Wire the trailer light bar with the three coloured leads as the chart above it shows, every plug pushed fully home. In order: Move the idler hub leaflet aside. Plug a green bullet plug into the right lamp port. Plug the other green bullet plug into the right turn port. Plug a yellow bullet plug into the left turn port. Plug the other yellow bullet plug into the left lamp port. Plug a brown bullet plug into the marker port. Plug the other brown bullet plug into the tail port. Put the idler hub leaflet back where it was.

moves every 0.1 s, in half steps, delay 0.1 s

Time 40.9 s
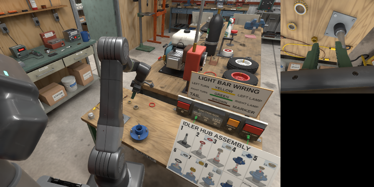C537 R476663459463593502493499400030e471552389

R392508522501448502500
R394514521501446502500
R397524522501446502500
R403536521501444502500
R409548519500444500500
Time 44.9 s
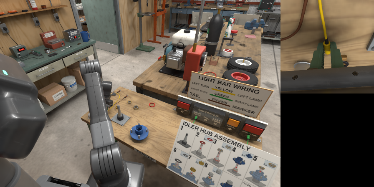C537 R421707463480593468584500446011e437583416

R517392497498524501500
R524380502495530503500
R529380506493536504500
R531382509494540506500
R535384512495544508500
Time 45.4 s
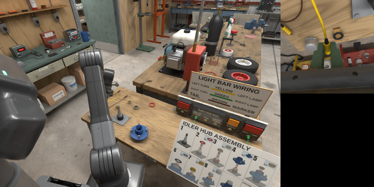C537 R426680463471591471570500428011e445569406

R538384512494548510500
R539386514494550510500
R536388518494550510500
R531390521496550512500
R527390521498550513500
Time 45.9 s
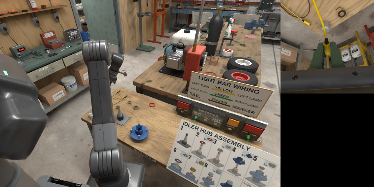C537 R435650467454587484532500405011e457555394

R523392523500552512500
R517394525500552512500
R512398528501550513500
R508398530503550512500
R506398529503550512500
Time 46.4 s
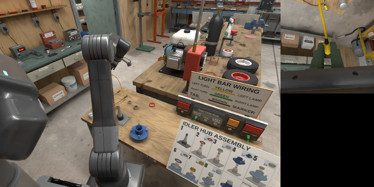C537 R441621475442581509485500401011e463547380

R501398530505550513500
R501398530507550512500
R500396531509550511500
R497394530509550511500
R497392530511552510500
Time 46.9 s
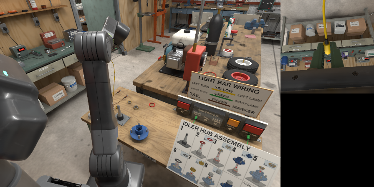C537 R441594483445573540442500419011e462541367

R496390528512552509500
R495386526513550511500
R492384526514550508500
R493386527515550505500
R493390523515548505500
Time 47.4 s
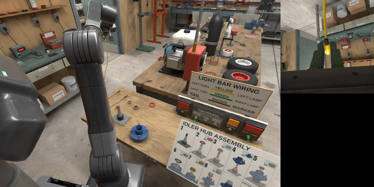C537 R440564491465564569411500454011e459538359

R495410519512538504500
R498436513509528504500
R501468506505514501500
R500490500
R501498497
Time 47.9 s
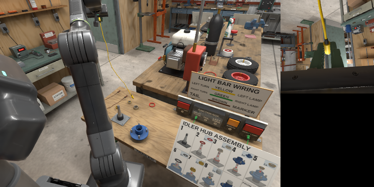C537 R439544496486556582401500483011e455538360

hold
hold
hold
R501500497
R501502497
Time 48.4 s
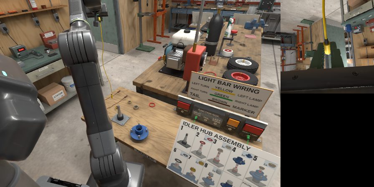C537 R439544496486556582401500483011e454538360

hold
hold
hold
hold
hold
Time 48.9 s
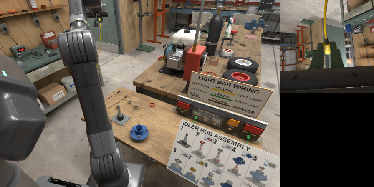C537 R439544496486556582401500483011e455538360

hold
hold
hold
hold
hold
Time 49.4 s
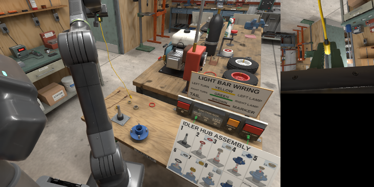C537 R439544496486556582401500483011e455538360

hold
hold
hold
hold
hold
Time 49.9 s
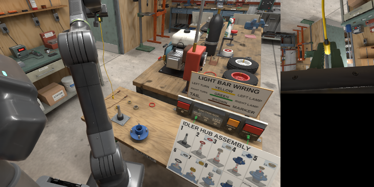C537 R439545496486556582401500483011e455538360

hold
hold
hold
hold
hold
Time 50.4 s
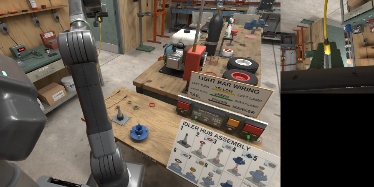C537 R439545496486556582401500483011e455538360

hold
hold
hold
hold
hold
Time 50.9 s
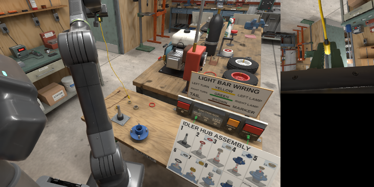C537 R439545496486556582401500483011e455538360

hold
hold
hold
hold
hold
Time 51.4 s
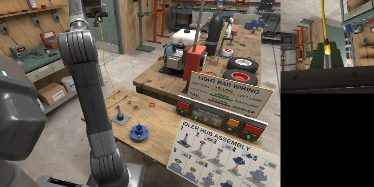C537 R439545496486556582401500483011e455538360

hold
hold
hold
hold
hold
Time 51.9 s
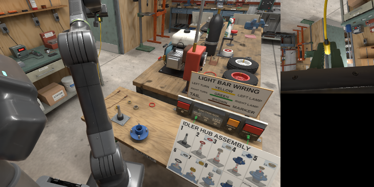C537 R439545496486556582401500483011e455538360

hold
hold
hold
hold
hold
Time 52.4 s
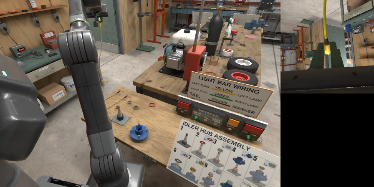C537 R439545496486556582401500483011e455538360

hold
hold
hold
hold
hold
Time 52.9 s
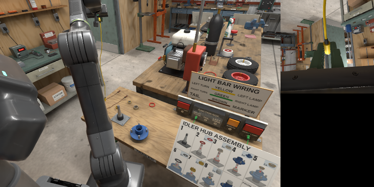C537 R439545496486556582401500483011e455538360

hold
hold
hold
hold
hold
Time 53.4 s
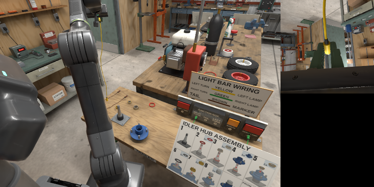C537 R439545496486556582401500483011e455538360

hold
hold
hold
hold
hold
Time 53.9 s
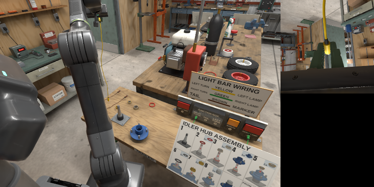C537 R439545496486556582401500483011e455538360

hold
hold
hold
R531498489500510500500
R562498479500518500500
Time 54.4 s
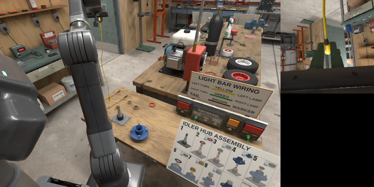C537 R439545496486556582401500484011e455538359

R594496467500526500500
R615498459500532500500
R626500453500534500500
R626502450499536498500
R624504447497536499500
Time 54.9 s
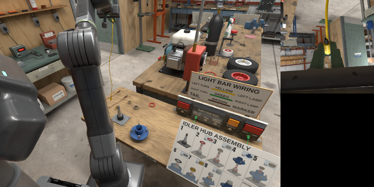C537 R464545488505556583400499507011e459536351

R622508443496534500500
R622512439496534500500
R617514435496532500500
R612524433494530501500
R607538434492530502500
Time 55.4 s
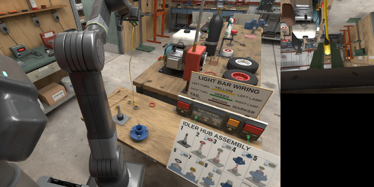C537 R499548472531559575408500539011e464534340

R598560437491528505500
R586578442488526507500
R571596451488520507500
R557608459486516508500
R550612463486514508500
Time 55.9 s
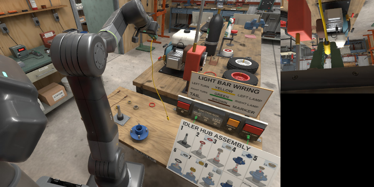C537 R522568457543567561419499558011e465534336

R550614463489510509500
R555612463489508509500
R558608461489506509500
R560604460491504508500
R563600458491502505500
